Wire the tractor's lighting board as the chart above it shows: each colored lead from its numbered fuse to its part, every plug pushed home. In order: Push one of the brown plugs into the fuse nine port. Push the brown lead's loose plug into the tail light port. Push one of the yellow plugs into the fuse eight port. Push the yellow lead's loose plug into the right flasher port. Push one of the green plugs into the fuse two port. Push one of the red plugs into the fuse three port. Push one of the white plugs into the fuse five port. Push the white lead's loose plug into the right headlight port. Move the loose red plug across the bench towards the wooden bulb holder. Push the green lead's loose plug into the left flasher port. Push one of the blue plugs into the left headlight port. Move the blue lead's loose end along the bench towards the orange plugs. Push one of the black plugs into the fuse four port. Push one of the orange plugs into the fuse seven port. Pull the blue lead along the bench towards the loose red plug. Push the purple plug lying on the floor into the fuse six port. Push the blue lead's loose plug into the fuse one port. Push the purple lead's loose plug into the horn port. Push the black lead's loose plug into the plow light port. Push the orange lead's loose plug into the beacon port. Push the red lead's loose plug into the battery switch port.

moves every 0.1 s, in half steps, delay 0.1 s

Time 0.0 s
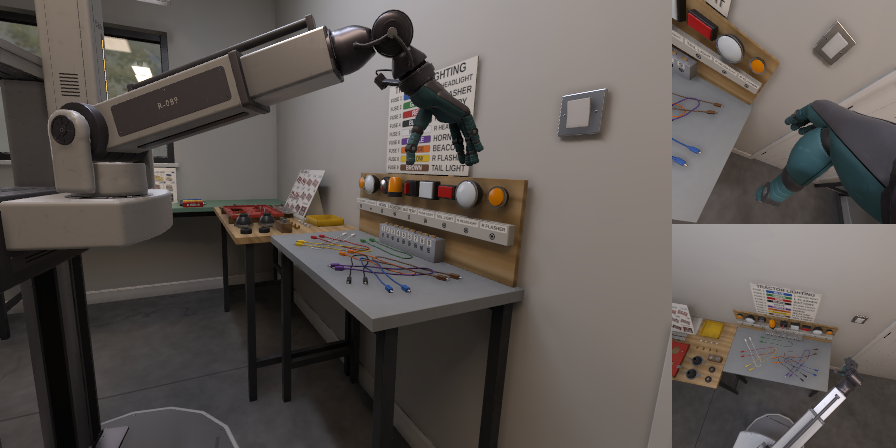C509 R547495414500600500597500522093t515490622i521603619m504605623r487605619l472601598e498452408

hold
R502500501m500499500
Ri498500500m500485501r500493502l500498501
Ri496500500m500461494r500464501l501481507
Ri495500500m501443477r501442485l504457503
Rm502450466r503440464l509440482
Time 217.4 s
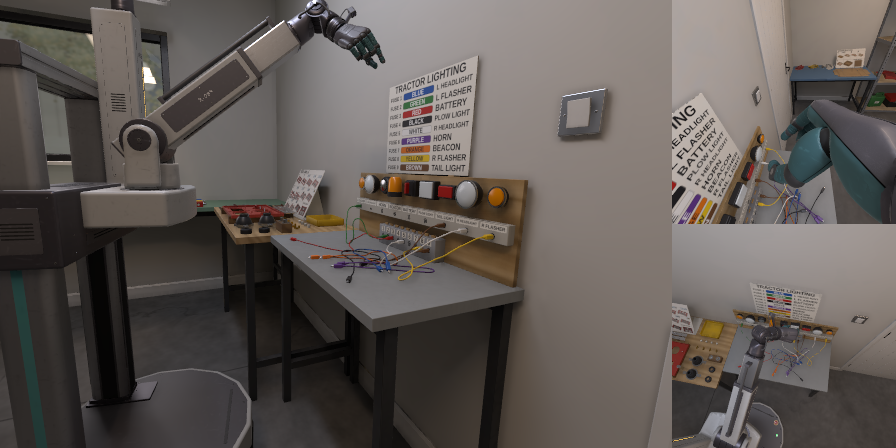C509 R527429504565574518524503403017t515523622i515572623m506536587r491531578l482532570e467409516

R512612486502534511500
R512610486504534512500t500501500i500496500
R512610486505532511500t500502500i500499500
R512610486503532509500
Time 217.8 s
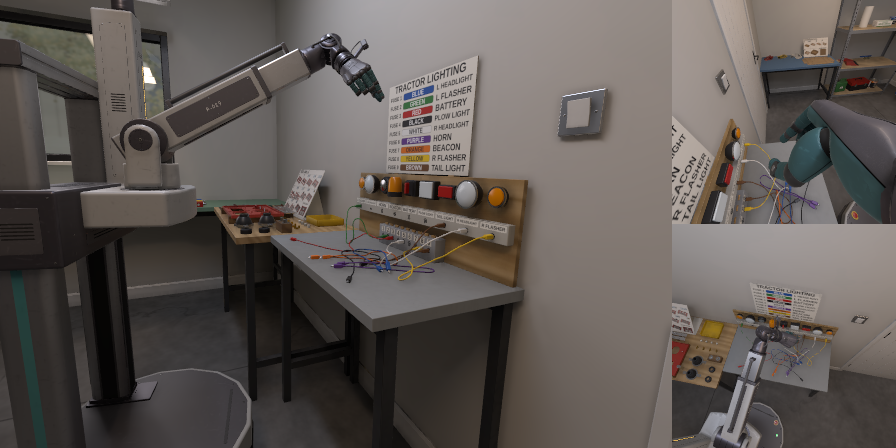C509 R529453500562578504499506400013t515525622i515568623m506536587r491531578l482532570e475426520

R512612486502532511500
R512610486504532512500
R512610486505532511500
R512610486505530511500
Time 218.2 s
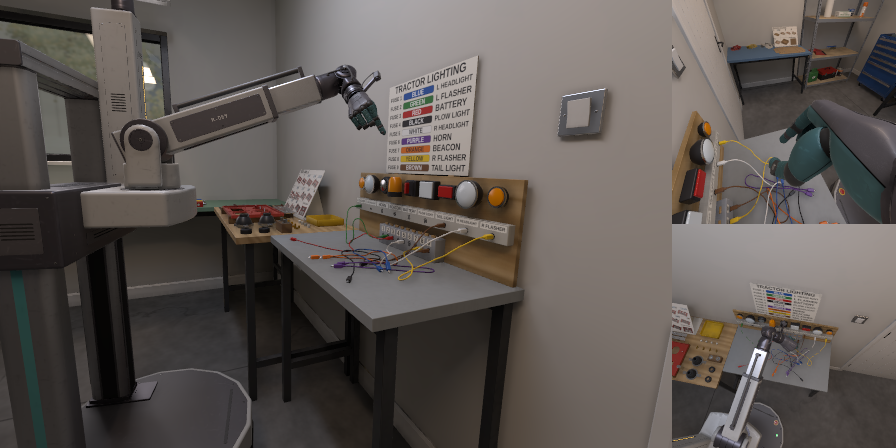C509 R532479497555583490472507404011t515526622i515568623m506536587r491531578l482532570e488448523

R512610486505530511500
R513610485505532511500
R513610485505532511500
R512610486505530511500
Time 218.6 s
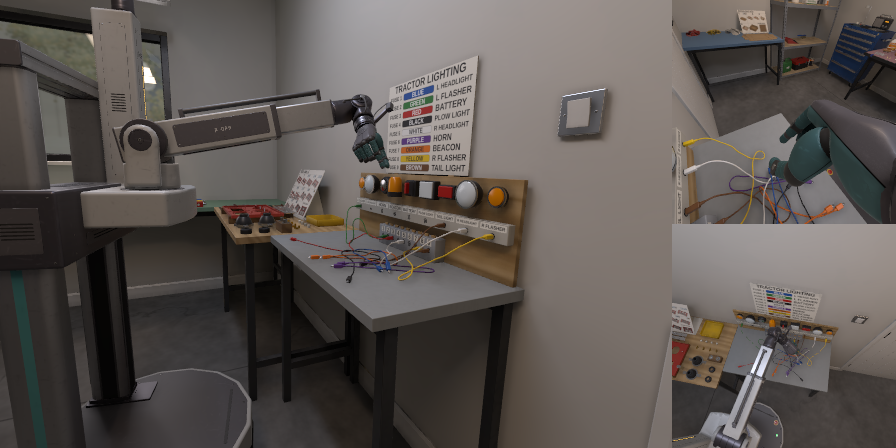C509 R533500494547586482453507412011t515526622i515568623m506536587r491531578l482532570e497461523

R512612486504532512500
R512610486504532512500
R512610486505532511500
R512608486505534511500
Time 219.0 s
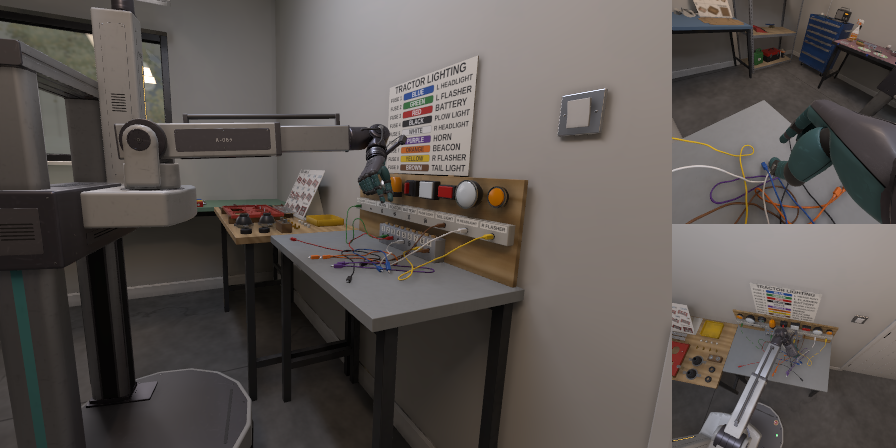C509 R535524491535590474433505426011t515526622i515568623m506536587r491531578l482532570e510480521

R512606486503534509500
R511596488503530509500
R507580490504526508500
R505558493505520506500
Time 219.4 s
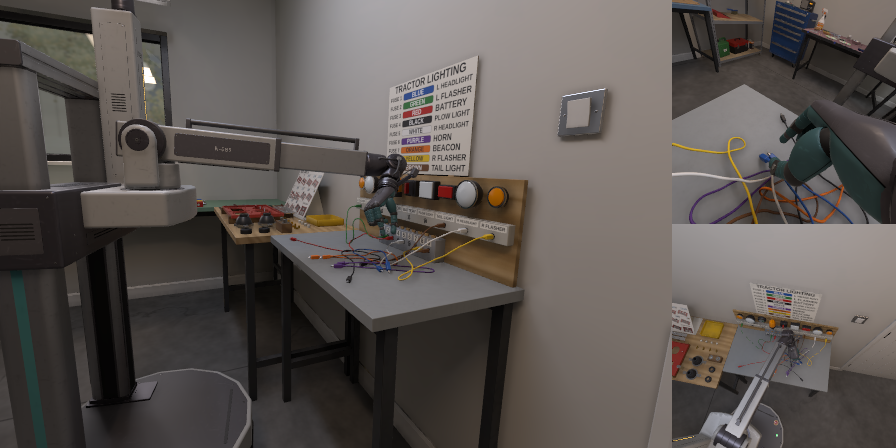C509 R537546488522592469417501444011t515526622i515568623m506536587r491531578l482532570e523499517

R503540495502512504500
R502524497502506501500
R501512498502502501500
R500502500
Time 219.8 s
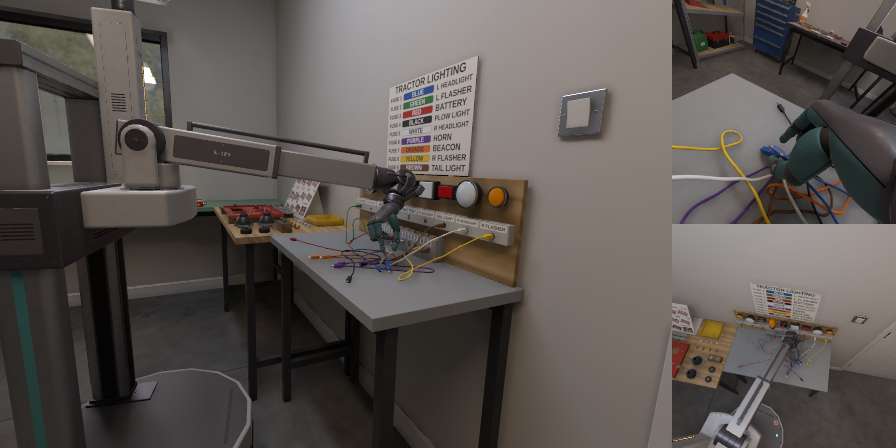C509 R538556487516594469412499453011t515526622i515568623m506536587r491531578l482532570e529508515

hold
hold
hold
R501506491504502501500
R501512484508502503500
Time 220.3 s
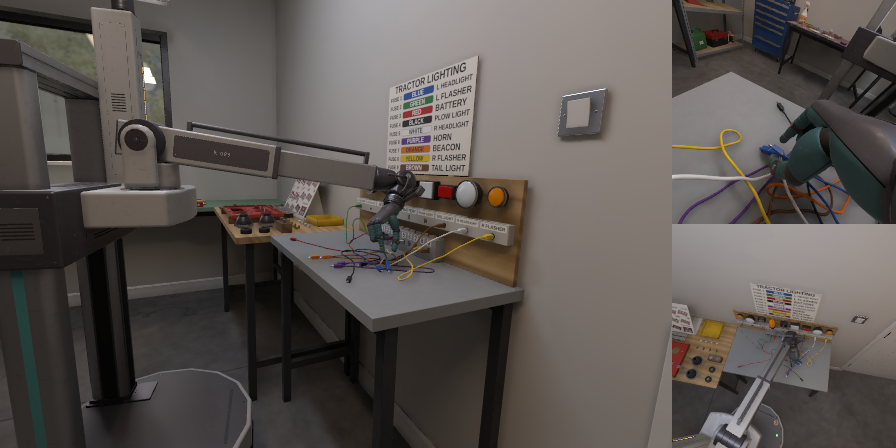C509 R537557487515594469412499453011t515526622i515568623m506536587r491531578l482532570e529508514

R500516478509504504500
R501520481509504504500
R501524484509504504500
R501528484509502504500t500502500i500497500
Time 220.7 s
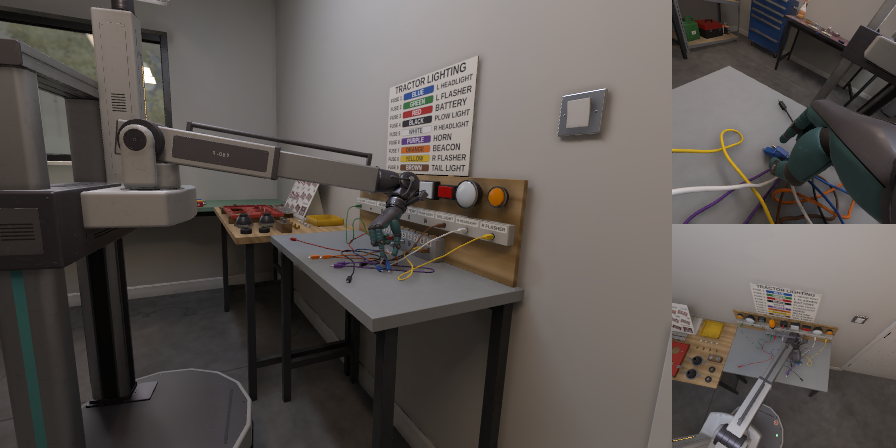C509 R537560484512596474411500455011t515526622i515568623m506536587r491531578l482532570e530510509

R501530488507502505500t500505500i500494499
R499530494
R501518498502500501500t500505500
R501508498t500504500i500501500
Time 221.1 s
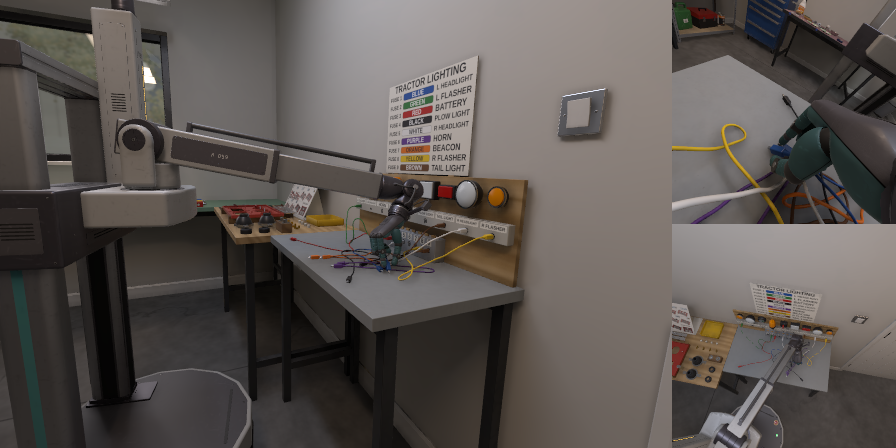C509 R537567482509597478410499457004t515531622i516562622m506536587r491531578l482532570e532515505

Rt500504500
R500500500t500504500
Rt500504500i500501501
Rt500504500i500503501
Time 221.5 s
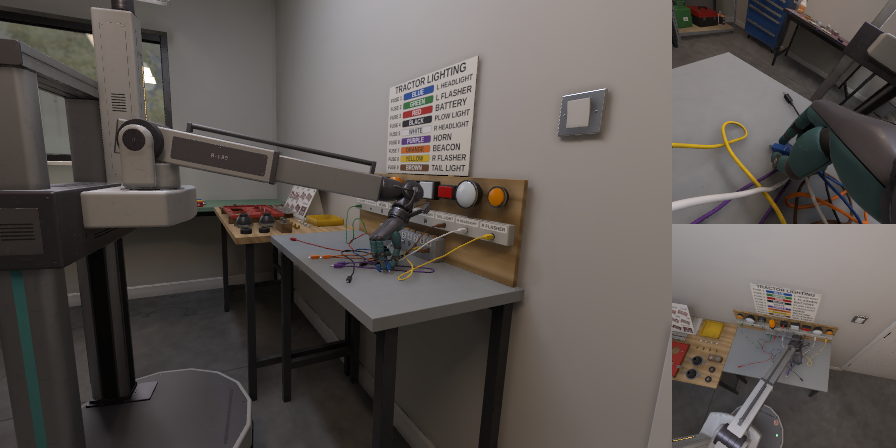C509 R537567482509597479410499456000t515535622i516564622m506536587r491531578l482532570e532515505

Rt501510496i501494499m500499499r500500498l501500499
Rt500501500i500501500m501500500r500500499l501500500
Rt500501500i500498500
Rt501514494i502484496m500499498r500499498l501500499
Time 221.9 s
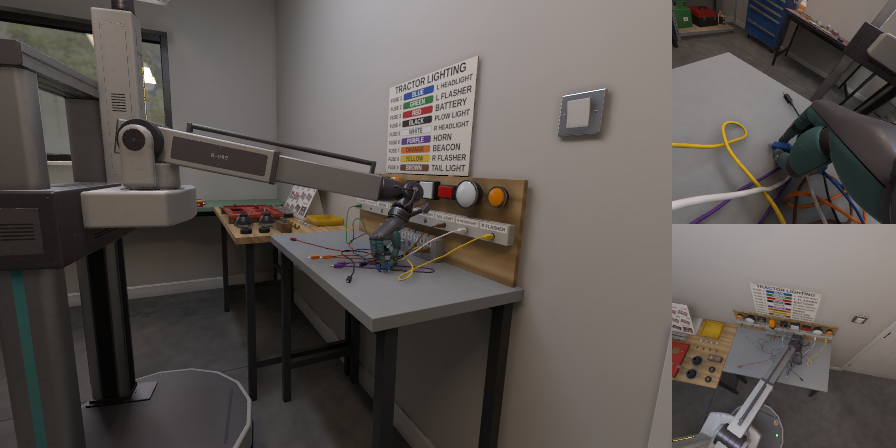C509 R537567482509597479410499456000t516539621i516564623m506536587r491532578l482532570e532515505

Rt504527485i505470489m500498496r500499496l501499496
Rt505533480i507466485m500498496
Rm500498496r500499496l502499496
R499494502t504531481i506468486m500498496r500499496l502500496
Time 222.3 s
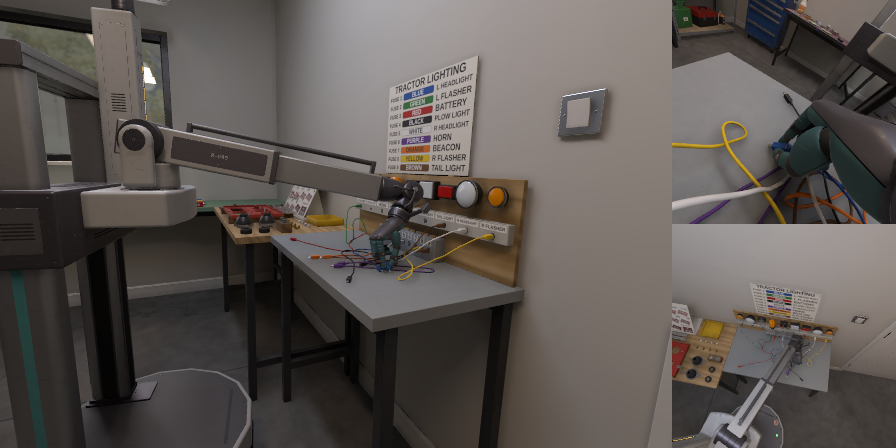C509 R537567482509597479410499456000t516541621i516561622m507536585r491531575l482531566e532515505

R497484508m500498496r500499496l501500496
R494470520m500498496r500499496l501499496
R489456536499496497500t504530482m500498496r500499496l500499496
R484446557499486494500m500498496r500499496
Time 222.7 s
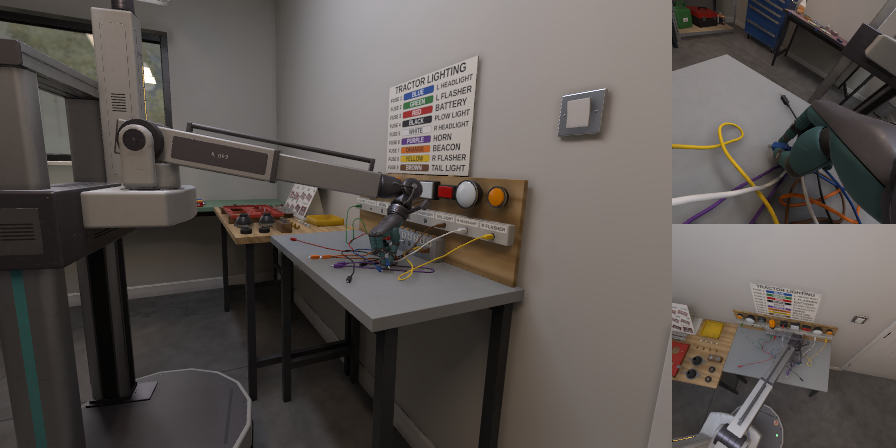C509 R536562485510597479410499456000t515541621i516562622m506535583r492529570l484530561e530510509

R479442576497476491500m500499496r500499496
R478446587495470489500m501499496r500500496l500501498
R477454596495468487500
R479464600495466487500t505531482m501499496r500500497
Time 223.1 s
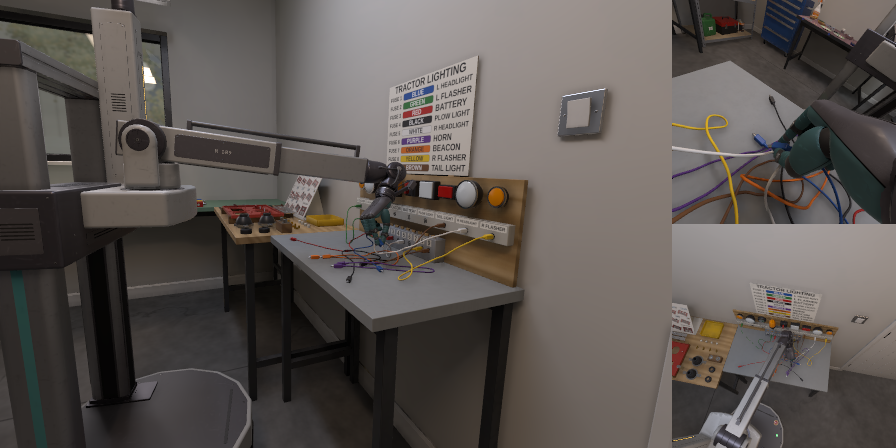C509 R532551501520596479420504441000t515541621i516562622m507534579r492528566l483531557e516499528

R479472597495466487500
R480480596495466487500m500499496r500500497
R479484597495464487500m500499496
R480488596496464485500
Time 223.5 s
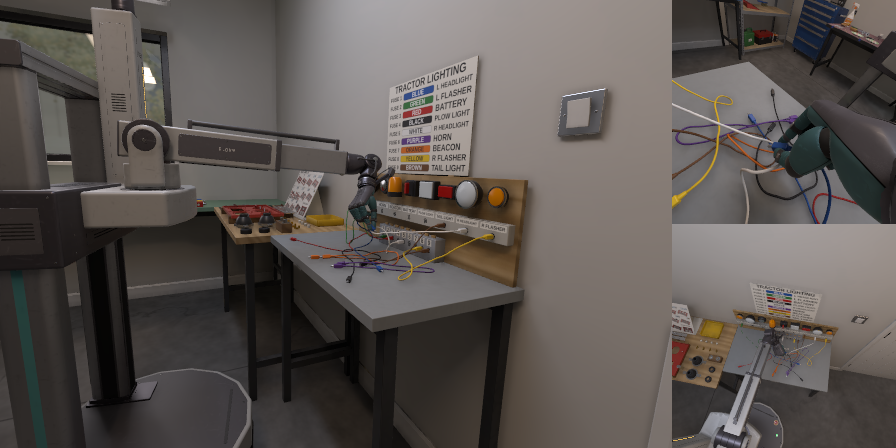C509 R528545523535592482438509422000t515541621i516562622m507534576r492528564l483531556e500496548

R482492592497466486500m500499496
R482494592496466488500m500499496
R484496593495464487500
R485496592496464485500
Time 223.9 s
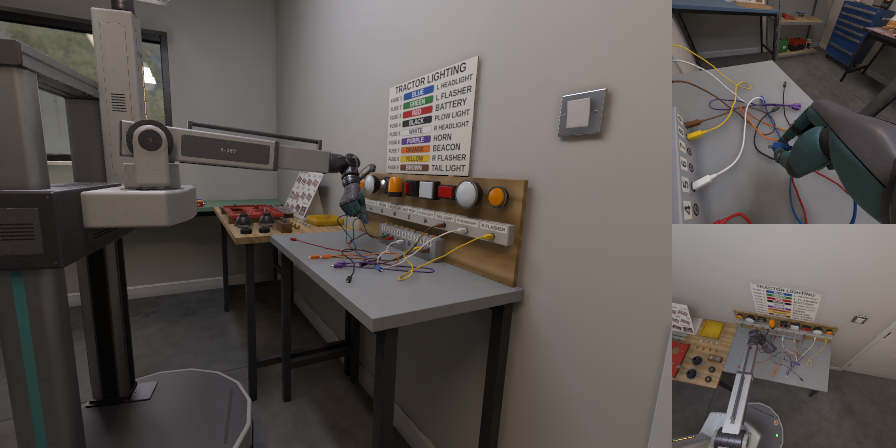C509 R524543541546588489458511410000t514542621i516562622m507533572r492529564l483531556e489496560

R487498589496464485500
R490500588495464487500
R490502588495464487500
R493500588497464486500
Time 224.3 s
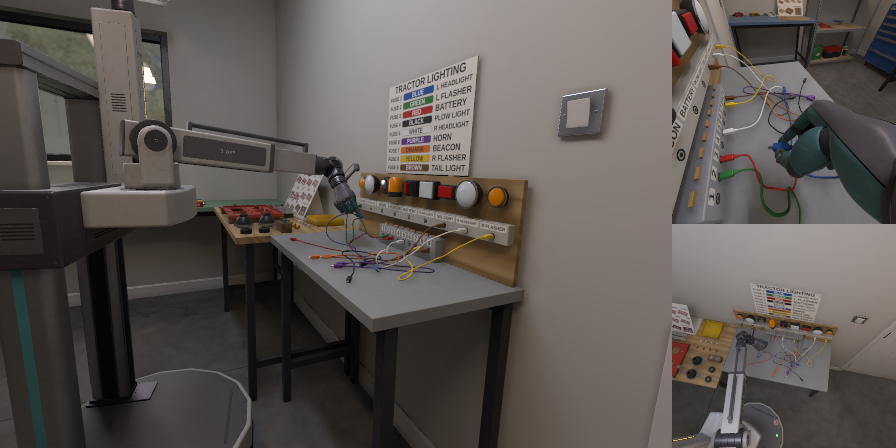C509 R521543563558581501488510401000t513542620i516562622m507532571r492529564l483531556e472499576

R496500587497464486500
R499498585496466485500
R505498584496466485500
R510498580496464485500
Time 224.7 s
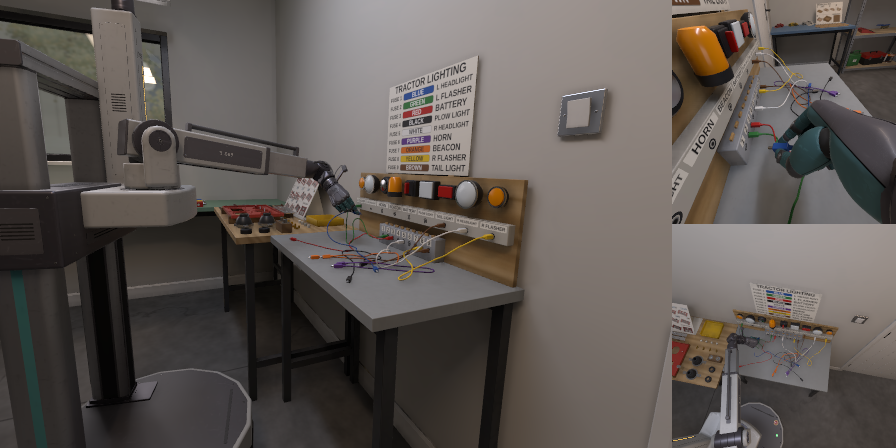C509 R520542582565575514514506401000t513542620i516562622m507532571r492529564l483531556e464503586

R516498575496466488500
R523496562498470489500
R529496549497476491500
R528496534497484493500
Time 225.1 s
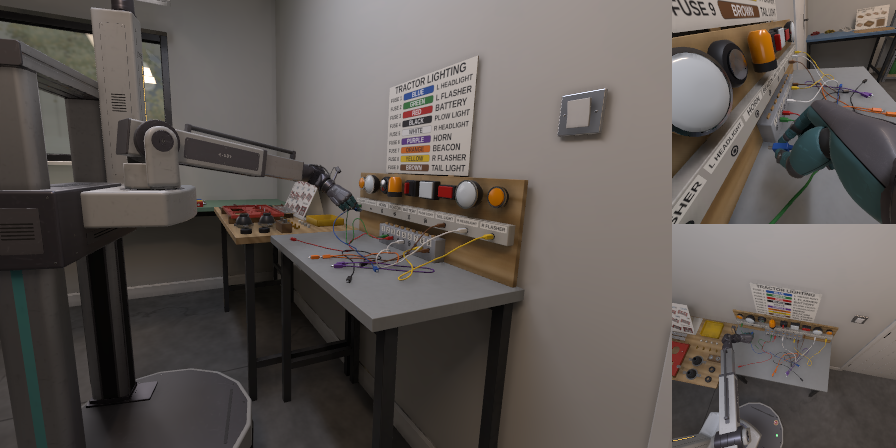C509 R524542598566570527537501407000t513542620i516562622m507532571r492529564l483531556e462506592

R525498520499492497500
R516498509
R509500501
hold
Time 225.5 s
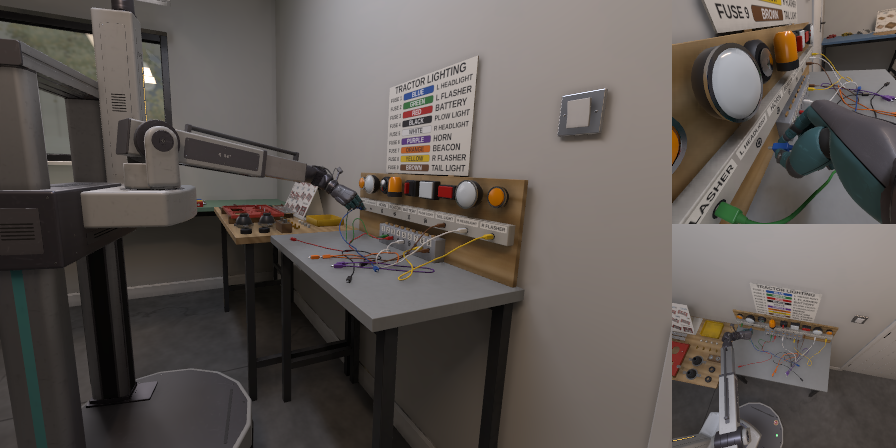C509 R527541603566569529541499409000t513542620i516562622m507532571r492529564l483531556e465506593

R501500498501500498500
hold
hold
hold
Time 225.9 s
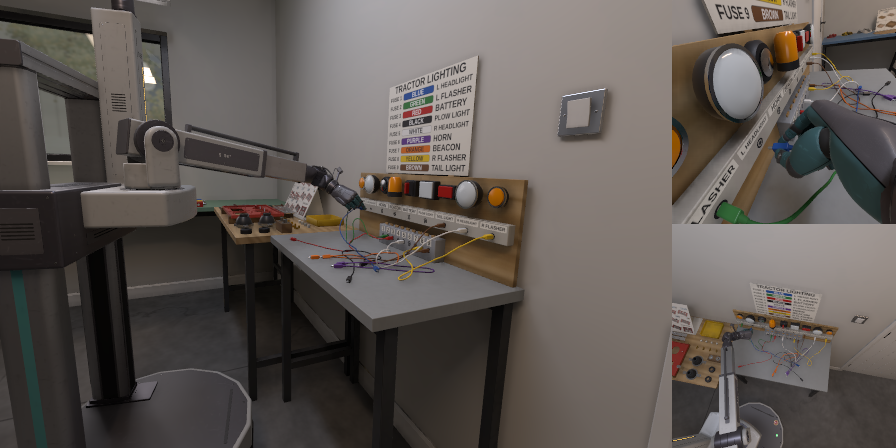C509 R528541603567568530542499409000t513542620i516562622m507532571r492529564l483531556e465506593

R516496499
R526494501
R525496503
R518498503
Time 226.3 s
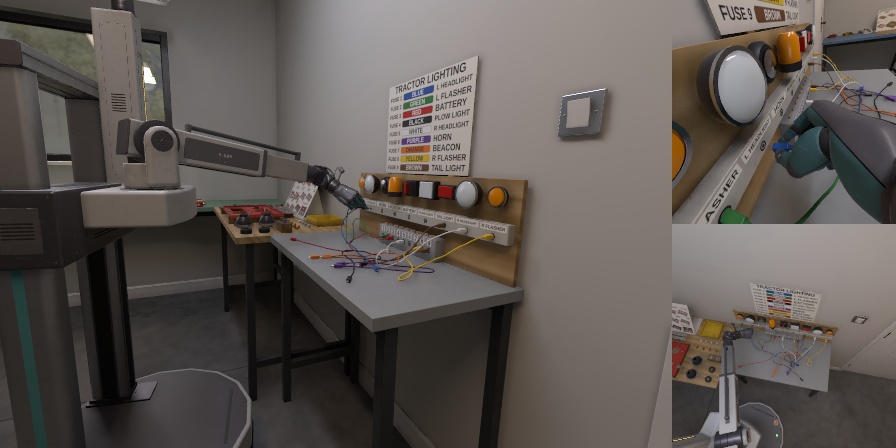C509 R531540603567569530542499409000t513542620i516562622m507532571r492529564l483531556e468506594

R510498502
R507498500
R504500501
hold
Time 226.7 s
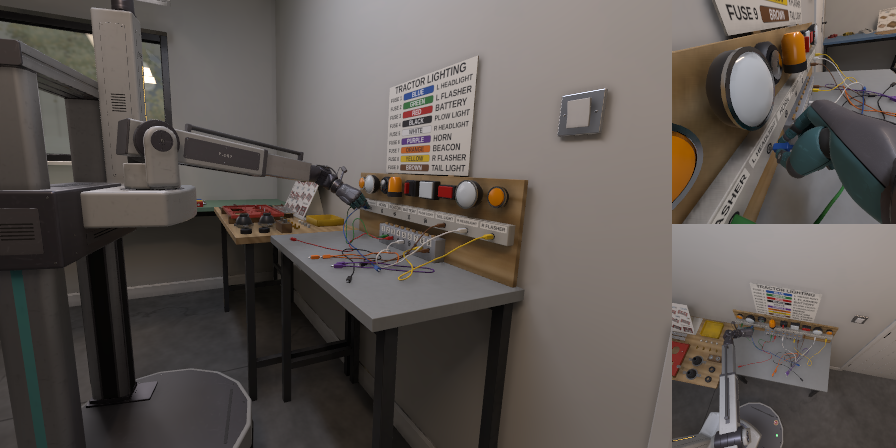C509 R532540604567568530541499409000t512542620i516562622m507532571r492529564l483531556e469505594

hold
hold
R503502502
R504504505
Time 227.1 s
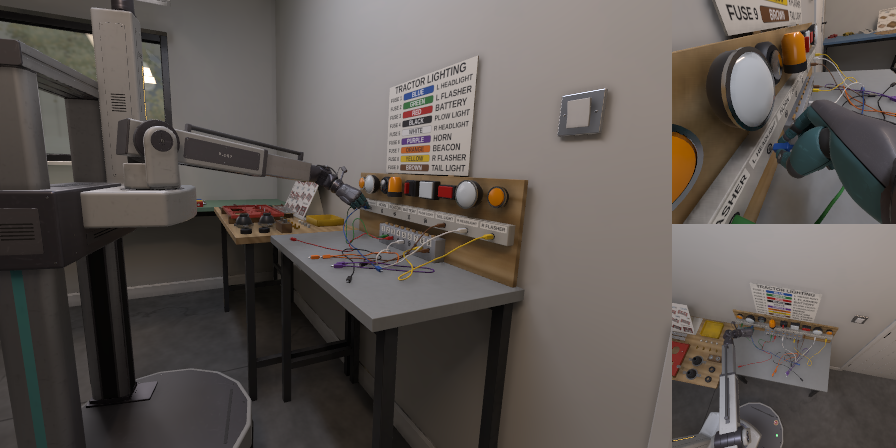C509 R532540604567568530541499409000t512542620i516562622m507532571r492529564l483531556e469505595

R503506507
R504506508
R507506507
R510504507
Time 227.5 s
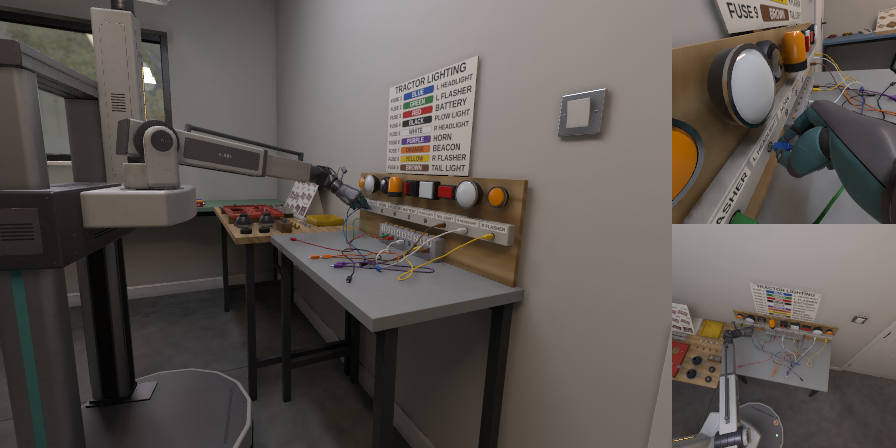C509 R532541604567568529541499409000t512543620i516563622m507532571r492529564l483531556e469506595

R512504511t508528484m500500499
R511504515
R510504517t508529483
R509504516i506464485
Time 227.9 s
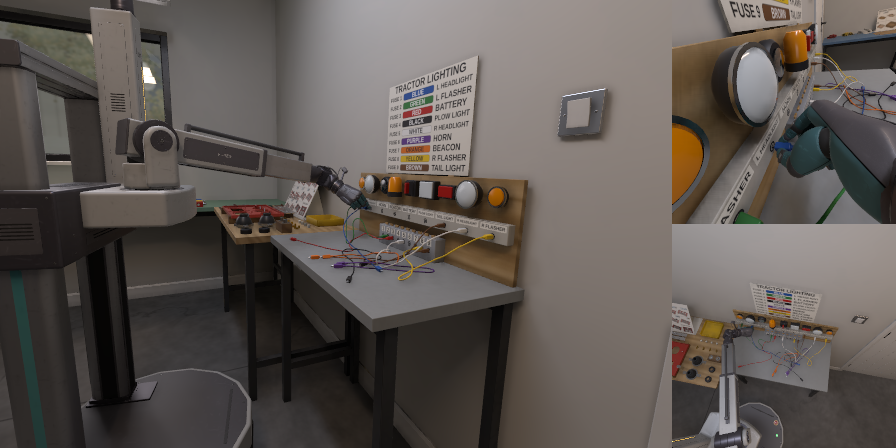C509 R533541605567568529541499409000t511544620i516564622m507533570r492529564l483531556e470506597

R511506512
R513506509
R513504506t509526485i507463485
R514504505t509525485i506464485
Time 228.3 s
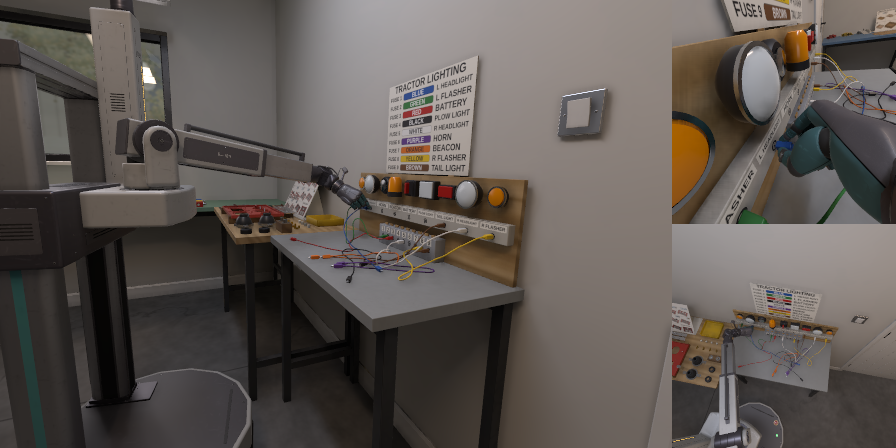C509 R533541606567569529540499409000t510545619i516565623m507533570r492529564l483531556e471506597

Rt509525486i506465486
hold
hold
hold
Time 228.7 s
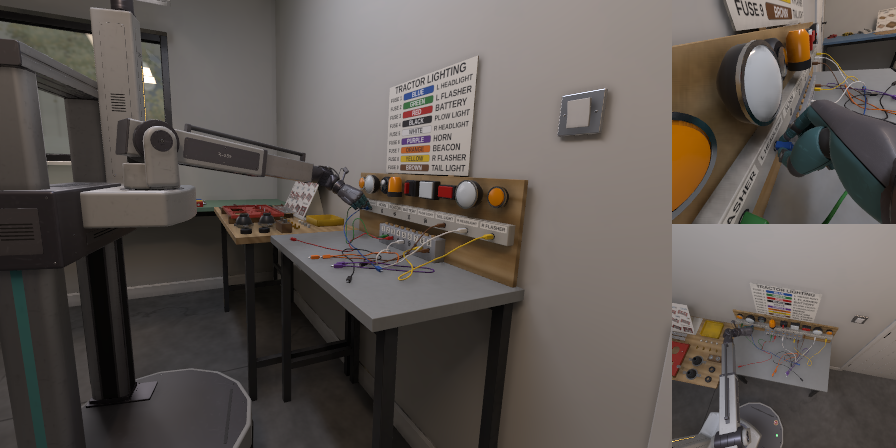C509 R534541606567569529541499409000t510545619i516565623m507533570r492529564l483531556e471506597

R505502503t508523488i505468488m500500501r500501500l500500502
R503500502t507509495i503480494m500501507r500501505l500501504
R504500501t505492501i500495499m500502512r499502512l500501511
R505500496t504486502i499501500m499503513l500500508
R505498493t503486502r499502505l500500506
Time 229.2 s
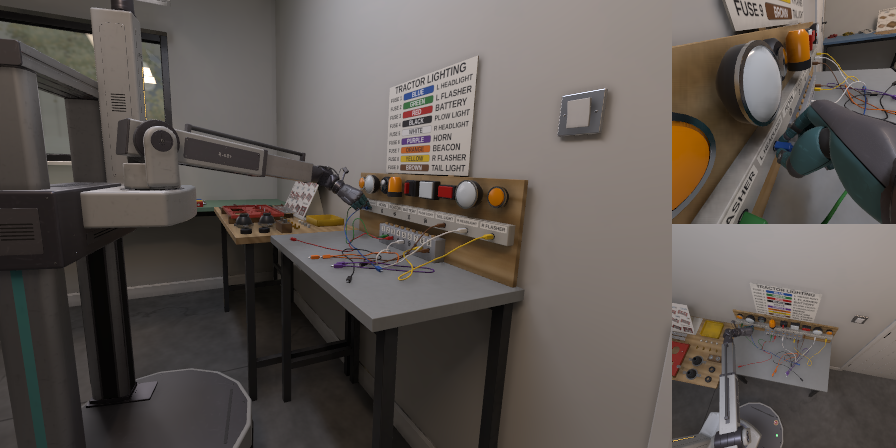C509 R534541606567568529541499409000t514539620i516564622m507534578r492530572l483532563e471506596

R503498492501498503500t501491501m500502506r500501503
R498498492497500508500t500497501m500501502l500501502
R495500494494500513500m500500502r500500502l500501502
R493500495494500515500t500501500l500501504
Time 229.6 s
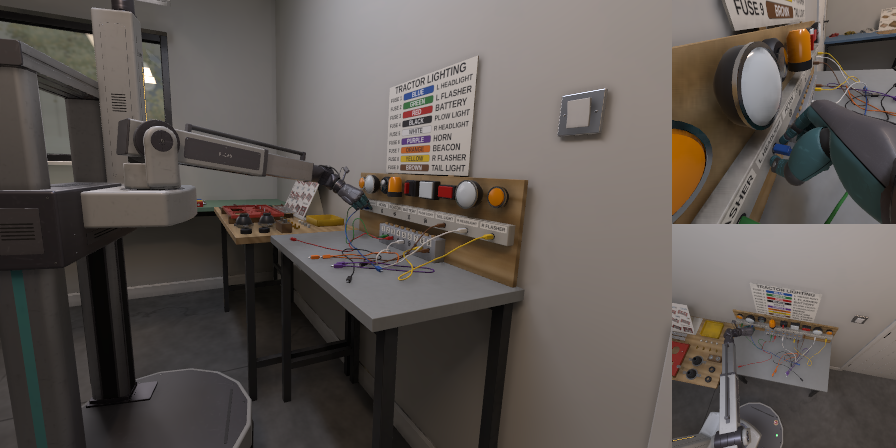C509 R534541605565570529542499409007t515529622i515565623m506536586r491531577l482532567e471505596

R493500495494500515500m500500501
R496500495496500509500l500500502
R499500497
Rl500500501
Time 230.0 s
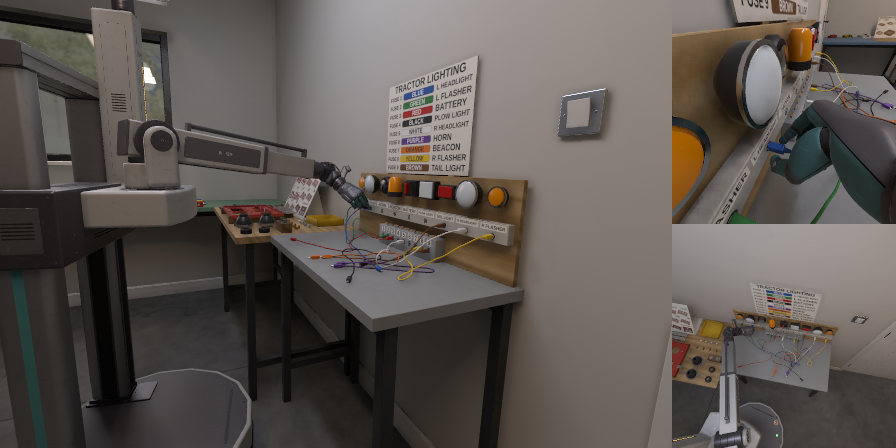C509 R532541604558577526542499409006t515530622i515565623m506536587r491531578l482532570e473502596

Rt500501500
Rt499505500i500497500
hold
R499500497t500504500
Rt500504500i500496499
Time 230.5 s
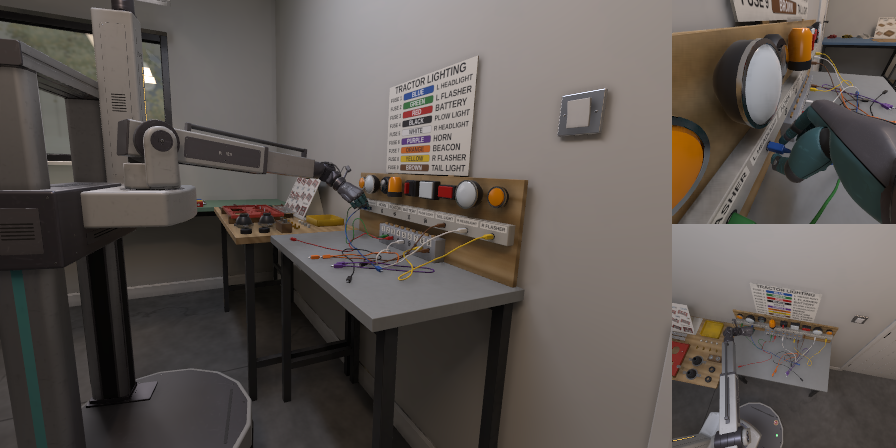C509 R532541604558577526542499409001t515534622i516563622m506536587r491531579l482532570e473502596

Ri501495499
Rt500504500i500497499
Rt501505498i500497500
Rt503518491i503483495m500499496r500499496l501500498
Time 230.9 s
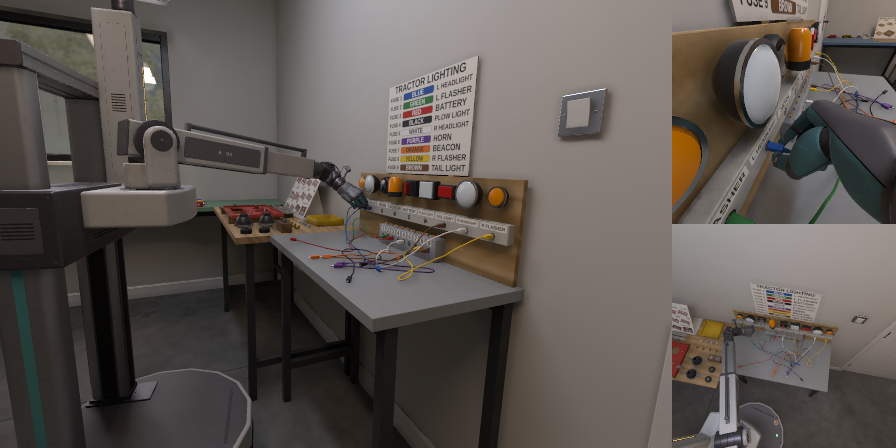C509 R532541604558577526542499409000t515536622i516561622m506536587r491531579l482532570e472502596

Rt505529483i506470488m500498496l501499496
Rt505531482i507467485m500498496r500499496l502499496
R503498499t505532483i507466484m500498496r500499496l502499496
Rt504530485i506469486m500498496r500499496l501499496
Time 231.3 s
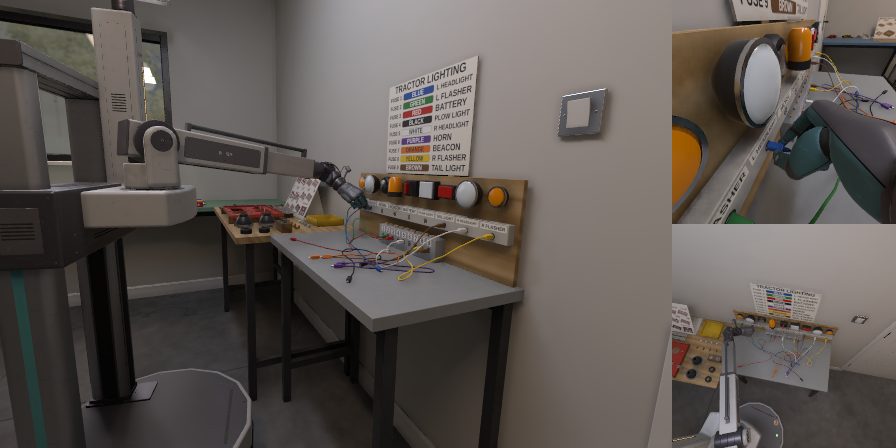C509 R532541604558577526542499409000t515539621i516559622m506535583r491530575l483531566e473502596

Rt504527486i505472488m500499496r500499496l501499496
Rt503524489i504476491m501499496r500499496l501499496
Rt503521491i504479493m501499496r500499496
Rt503518492i503481493m500499496r500499496l500500498
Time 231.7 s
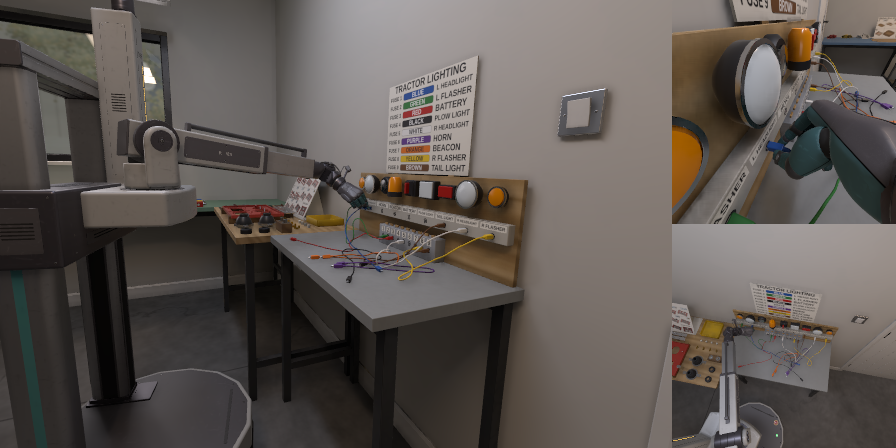C509 R532541604558577526542499409000t515539621i517559622m507533578r492529571l484530561e473502596

R503500502t502517493i500483494m500499496r500499496
R503500507t503516494i497485495m500499496r500500496l500501499
R503502509t504514494i499487496m500499496r500500496l500501499
R505502511t504514495i500489497m500500497l500501499
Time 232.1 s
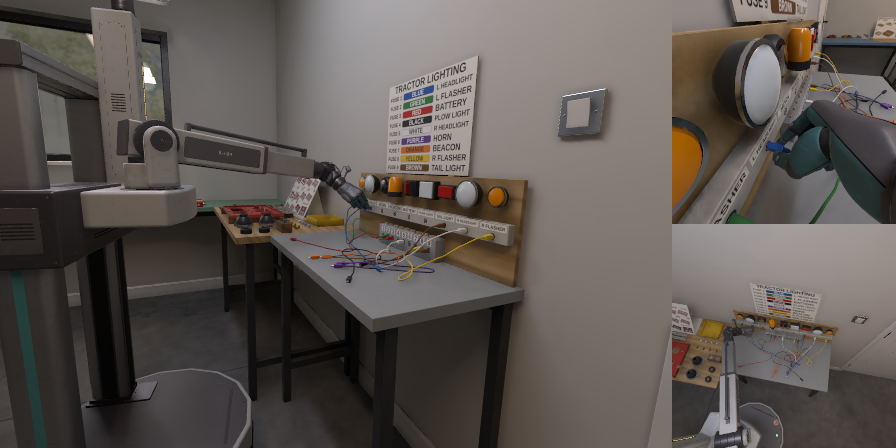C509 R532541604558577526541499409000t514537622i518559622m507532574r492528568l483530558e473502597

R506502512t504513495m500500497r500500497
R506502512t505514494i502487496
Rt505516493i503483495r500501497
R509502504t505518492i504476492
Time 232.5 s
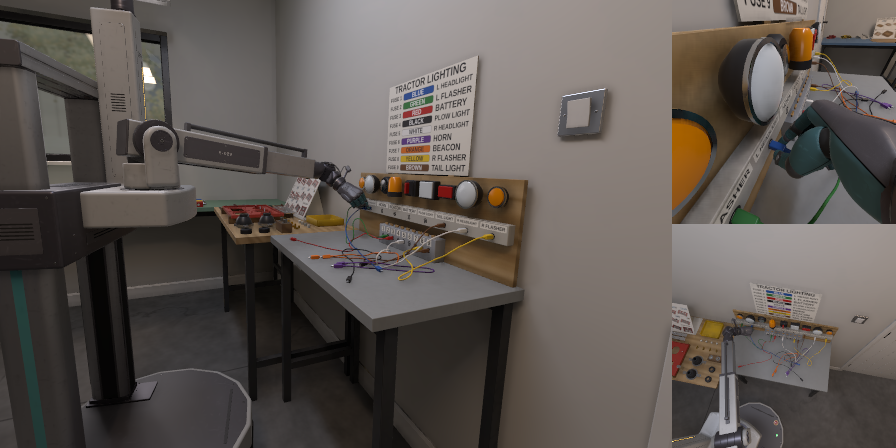C509 R532541605558577526541499409000t514539621i516562622m507532570r492528565l483531557e473502598

R510502500t505523488i506468487
R510502500t506524487i505467486
Rt506523488i504470488
R508502503i505471488
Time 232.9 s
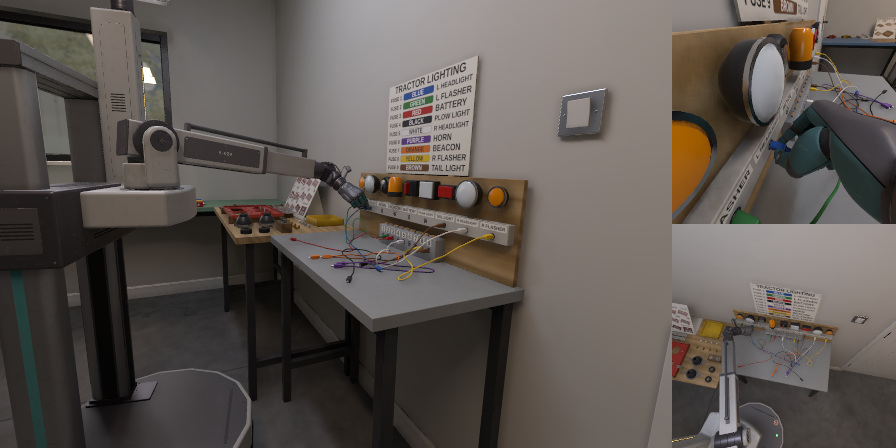C509 R533541605558577526541499409000t514540621i516561622m507532570r492529564l483531556e473502598

Rt506522489i505472489
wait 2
R508502503
R509502504
R512502501
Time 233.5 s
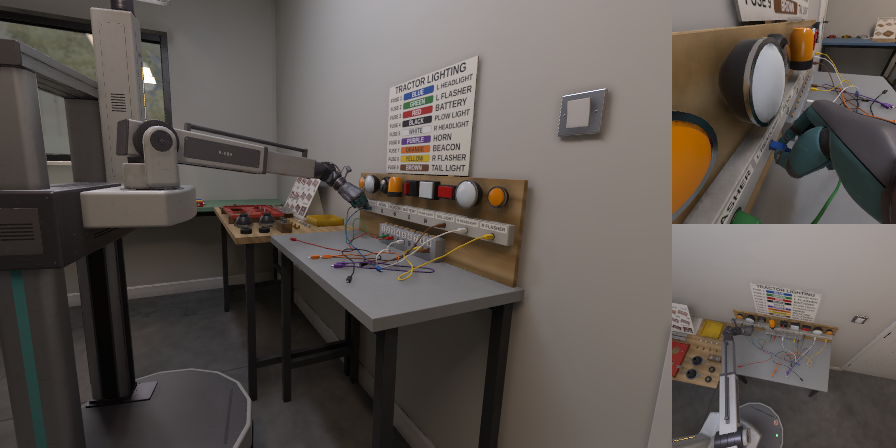C509 R533541605558577526541499409000t514540621i516561622m507532570r492529564l483531556e474502598

R513502499t507521490i505473490
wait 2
R507502500t504511495i502486496r500500499
R506500499t500501500i500501500r500500499l500500499
R504500498t500500499r499500500l500500499
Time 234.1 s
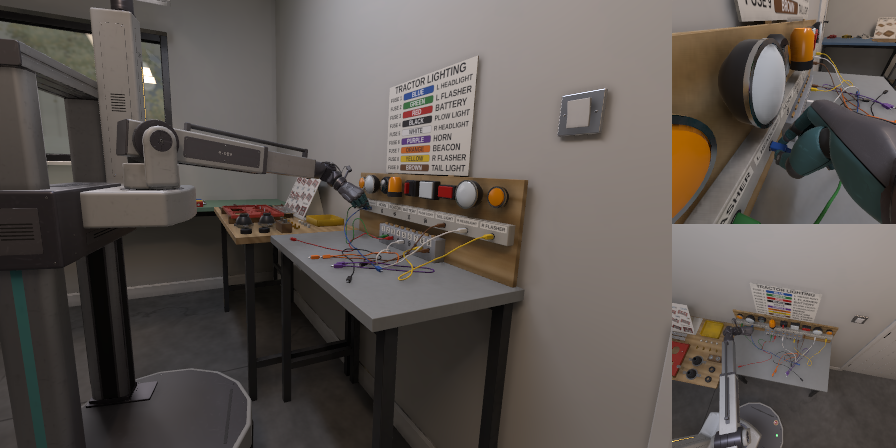C509 R533541604558577526542499409000t513539621i516561622m507532570r492529564l483531556e474502597

Rt501500500i500501500r499500500l500500501
R501500496t501500499r500500501l500500501
R497496493t501500500i500501500r501500500
R486484485500502500500t500497500i499504501
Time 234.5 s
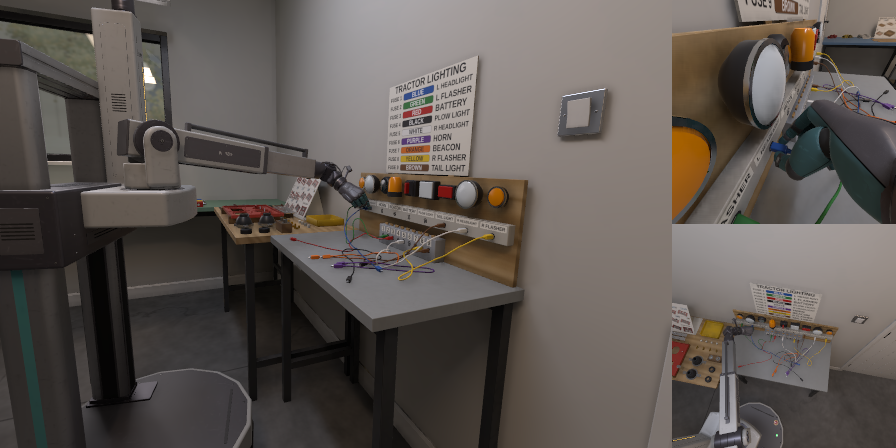C509 R533541604558577526542499409000t513537621i516562622m507532570r492529565l482531556e473502597

R476472471499506502500r500500499
R470470442499518504500t500498499i499502500
R469476418499530504500t501497499m500500503r499500503l500500502
R476484401498536506500t501494500i500502500m500501507r500499505l500500508
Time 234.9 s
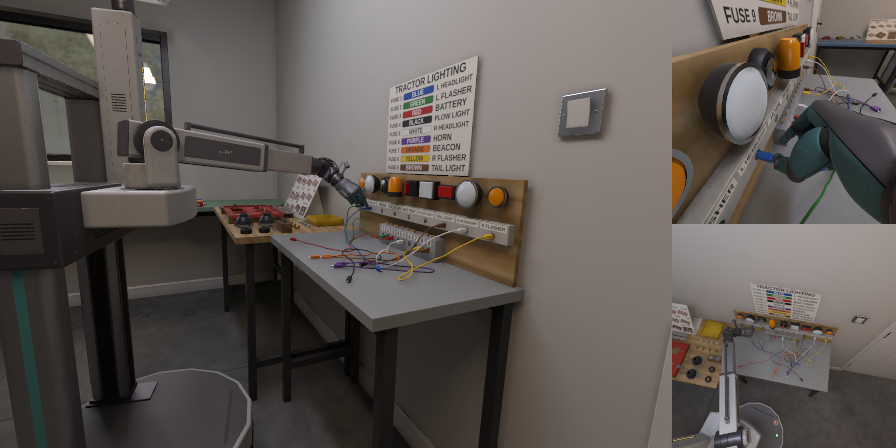C509 R529536598558578522536500407000t513534621i515566623m507532570r492529564l482531556e470498593

R487494396497538508500t502494501m500500508r499501509l501499508
R496502390497540508500m500502509l500500505
R499508390497538508500l500501503
R502514389498538506500r500501503l500501502
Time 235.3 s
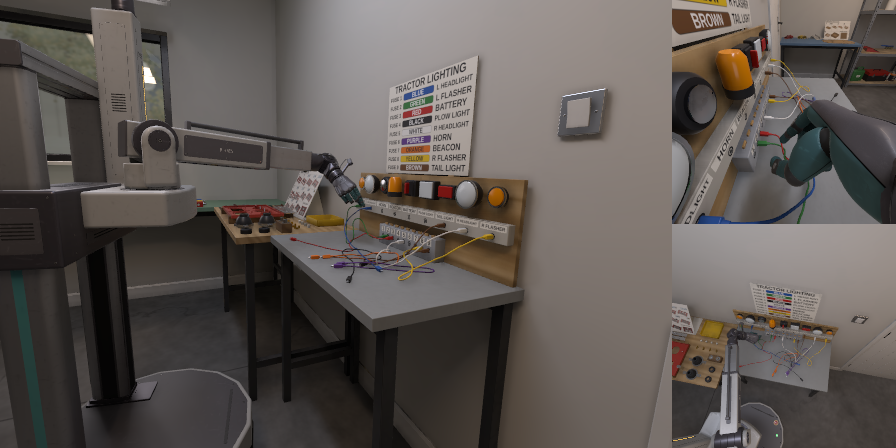C509 R525535573558581504507500400008t515527622i515568623m507533580r491530573l482530564e474495580

R506516390498538506500m499501503r500501503l500501502
R508518391497538508500m499501503r500501503l500501502
R510520390497538508500m500501503r500501502l500501505
R510522390497538508500m500501503
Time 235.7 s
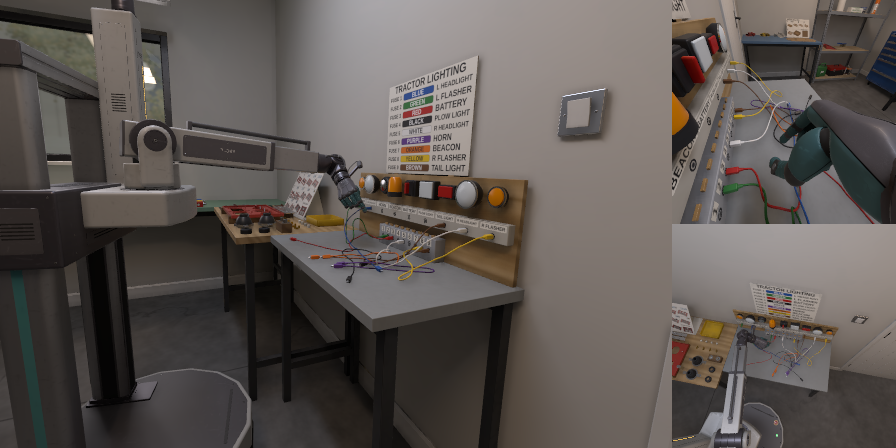C509 R526538549553584488481498402009t515527622i515568623m506535584r491531577l482532567e483497567

R512522389497538508500m500501502
R512524391497538508500m500501502
R511526393498538506500m500501501
R513528394498538506500
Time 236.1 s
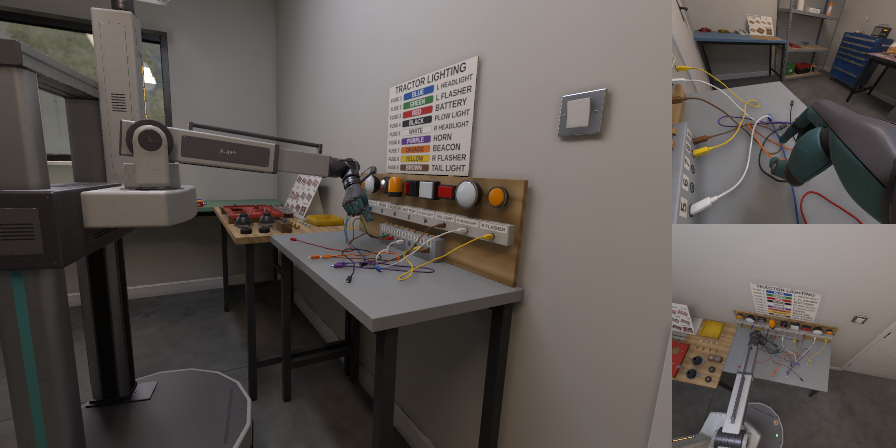C509 R528542529545586475458496409010t515527622i515568623m506536586r491531578l482532570e492500555

R511528396499540509500
R510530405499538509500
R510530412498536506500
R506528431498532506500
